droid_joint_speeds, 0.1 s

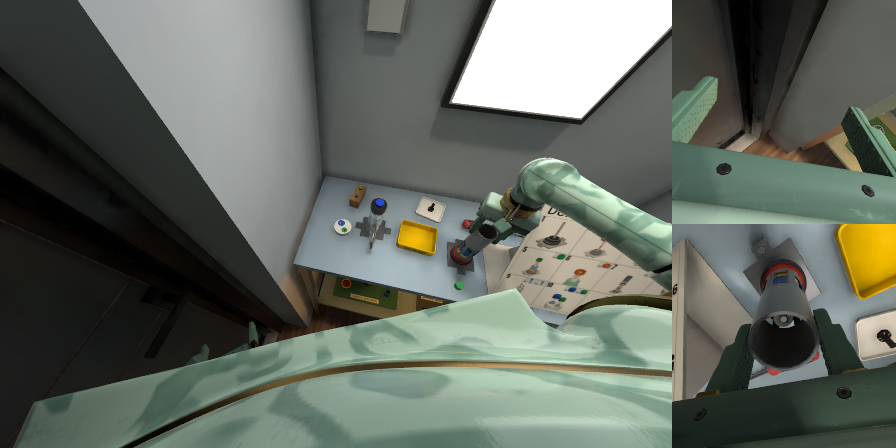R joints -14 65 3 108 94 -102 93, 305 -472 145, 0 0 -100, 71 70 0, 51. L joints -43 19 -23 113 -52 -48 -83, 210 242 24, 76 20 -61, 25 -97 0, 110. Torso joints 497. Base. Camera 91 -15 671, 53 -11 -84, -21 -98 0

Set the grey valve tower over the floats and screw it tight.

[0.00, 0.04, -0.03, -0.01, 0.00, 0.05, 0.52, 0.62, 0.00, 0.00, 0.00, 0.00, 0.00, 0.00, 0.00, 0.00, 0.000, 0.000, 0.000, 0.00]
